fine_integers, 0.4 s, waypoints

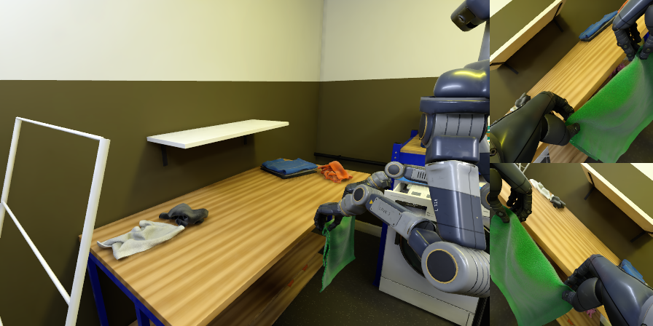R 385 -110 850, 19 7 -98, 93 30 21, 4, tips 16 33 125, 21 53 126, 1 51 128, -13 48 122, -28 49 110. L 387 107 851, 20 -6 -98, -93 30 -20, 3, tips 19 -41 123, 21 -63 124, 9 -55 129, -13 -54 122, -28 -56 109. Base. Camera 46 945 1354, 64 -72 -28, -75 -66 -3
38529,-10959,85006,17762,24319,2560,447,1619,3262,12496,2132,5305,12638,103,5113,12755,-1287,4781,12218,-2789,4930,10952,38724,10720,85070,-17751,24284,-2489,315,1898,-4096,12343,2145,-6319,12384,896,-5502,12875,-1270,-5403,12199,-2757,-5551,10945,0,0,0

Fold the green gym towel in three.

38517,-10962,88823,17752,24306,2583,21,1895,6711,10996,1918,3233,11696,540,3744,12004,-1267,4784,12180,-2768,4972,10950,38749,10772,88903,-17757,24290,-2486,0,1916,-6789,11017,2057,-5671,12165,532,-3817,12001,-1272,-5398,12201,-2764,-5545,10946,1,0,0
